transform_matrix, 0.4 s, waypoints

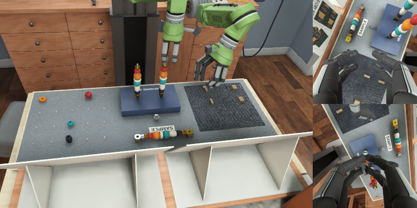R 522 68 237, 0 0 -100, 94 -33 0, 0, tips 18 -5 146, 18 8 146, -18 10 146, -18 -10 147. L 593 188 179, 15 -40 -90, -94 -34 0, 31, tips 18 23 147, 18 -23 147, -18 -24 146, -18 24 147. Base. Camera 1249 -132 757, -69 16 -71, 16 99 6
right matrix: 0.328 0.945 0.000 0.522 0.945 -0.328 -0.004 0.068 -0.004 0.001 -1.000 0.237; gripper: 0.000; thumb: 0.018 -0.005 0.146; index: 0.018 0.008 0.146; middle: -0.018 0.010 0.146; ring: -0.018 -0.010 0.147
left matrix: 0.310 -0.939 0.147 0.593 -0.849 -0.343 -0.402 0.188 0.428 0.000 -0.904 0.179; gripper: 0.031; thumb: 0.018 0.023 0.147; index: 0.018 -0.023 0.147; middle: -0.018 -0.024 0.146; ring: -0.018 0.024 0.147
base: 0.000 0.000 0.000

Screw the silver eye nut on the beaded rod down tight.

right matrix: 0.956 0.292 -0.001 0.533 0.292 -0.956 -0.001 0.056 -0.001 0.001 -1.000 0.237; thumb: 0.018 -0.002 0.145; index: 0.018 0.005 0.144; middle: -0.018 0.005 0.144; ring: -0.018 -0.004 0.144
left matrix: 0.310 -0.939 0.146 0.593 -0.849 -0.343 -0.402 0.188 0.428 0.001 -0.904 0.179; thumb: 0.018 0.024 0.146; index: 0.018 -0.024 0.147; ring: -0.018 0.025 0.147
